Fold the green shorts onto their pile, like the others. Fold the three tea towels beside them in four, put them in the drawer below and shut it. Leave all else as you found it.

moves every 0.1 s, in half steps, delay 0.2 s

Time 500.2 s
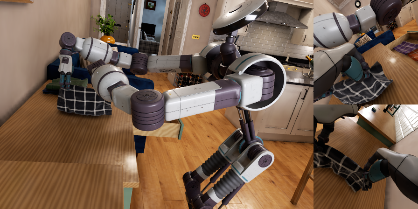C521 R388612564498599514515514402000t524553653i529572653m504561654e482576619 L435610571494593537515538409000t521459652i530442654m510441653e503576434

R507508454e497504487 L507508454e519500462
R506508456 L508508457
R507510459 L507510459498500499500
R507510459497500501500 L507512459496500498500
R507510459 L507510459496500498500
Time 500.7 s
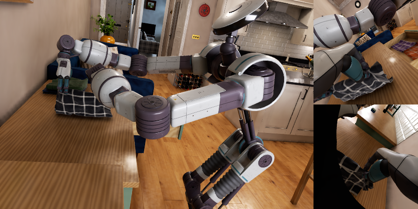C521 R390614554498599514515514402000t524553653i529572653m504561654e481578615 L437612560494593537515538409000t521459652i530442654m510441653e508578424

R507510459 L506510461496502498500
R505510462 L505508462e515496474
R505508467 L505508469498500499500
R504506475 L505506476
R504504484498500499500 L505504485498500499500
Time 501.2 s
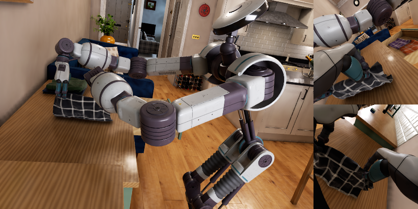C521 R392617543498599513515513402000t524553653i529572653m504561654e481580611 L439615550494594535515535408000t521459652i530442654m510441653e512578417

R501502494 L502500492
hold
hold
hold
hold
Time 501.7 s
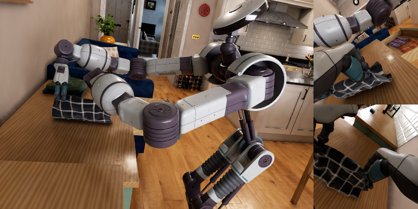C521 R392618540498599512515512402000t524553653i529572653m504561654e481581609 L439616547495594534515534407000t521459652i530442654m510441653e513578416

hold
R501502494 L501502494
R502504487 L502506487498500499500
R504508479 L504510479496500500500
R505510473 L505512473496500500500
R506516465 L505516467496500500500
